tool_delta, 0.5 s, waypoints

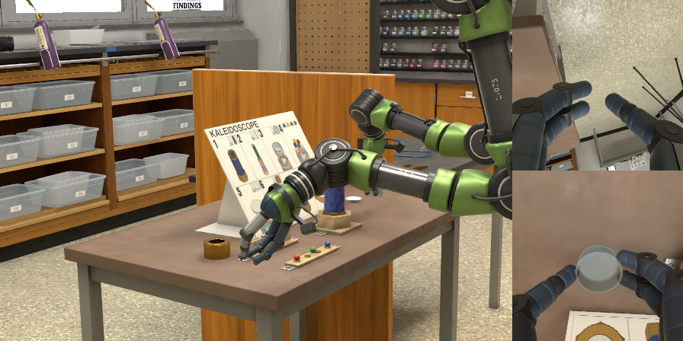R 308 464 2146, 0 100 -1, -40 -1 -92, 38, tips 0 -28 145, 12 27 147, -12 27 146. L -20 448 1502, -54 84 9, -60 -31 -74, 14, tips 0 17 145, 12 -14 147, -12 -15 147. Base. Camera 540, 0 19 98, 100 2 0

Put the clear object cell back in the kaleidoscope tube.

R458620378500500458486t500513496i500489497m500489497 L500500500500500500499t500499499i500500500m500500500 B500500500
